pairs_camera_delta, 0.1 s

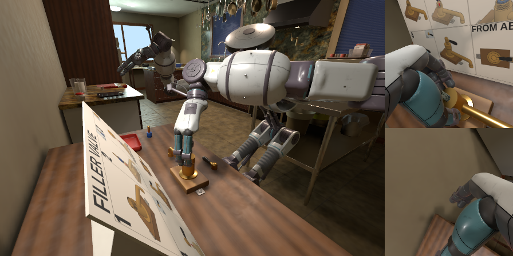R -327 -324 886, -24 69 -69, -80 26 54, 119, tips 21 -14 152, 30 130 154, 6 130 155. L -15 83 535, 2 92 39, 17 -39 91, 42, tips 22 -27 153, 34 -89 155, 10 -90 156. Camera 375, -1 -92 -39

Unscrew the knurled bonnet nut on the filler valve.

R: position x=+1 y=+0 z=-1 rotation rx=+0.1 ry=+0.0 rz=+0.0 | L: position x=+2 y=+1 z=+0 rotation rx=+0.8 ry=+25.4 rz=+11.0 grip=+9 thumb thumb_x=+0 thumb_y=+4 thumb_z=+0 index index_x=+0 index_y=-4 index_z=+0 middle middle_x=+0 middle_y=-4 middle_z=-1
